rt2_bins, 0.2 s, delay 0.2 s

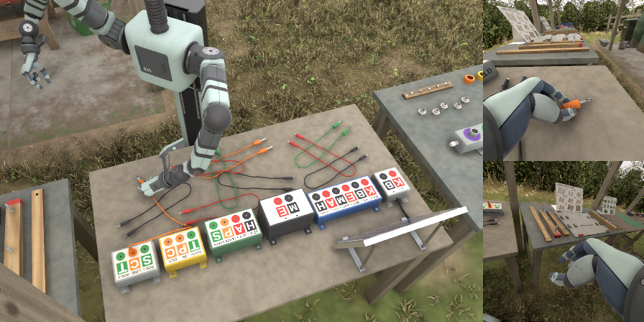R 351 -369 253, 6 54 -84, 99 -11 0, 14, tips 12 21 105, 13 58 105, 5 36 63, -9 34 56. L 464 107 19, -24 -67 -71, -94 35 -1, 5, tips 13 -27 105, 13 -51 106, 6 -38 54, -9 -36 48. Base. Camera 993 780 1238, -53 -25 -81, -43 90 0

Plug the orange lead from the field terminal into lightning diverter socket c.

0 128 128 128 128 128 128 211 128 128 128 128 128 128 128 128 128 128 128 128 130 130 143 135 125 124 255 128 128 128 128 129 128 128 128 128 128 128 128 128 128 128
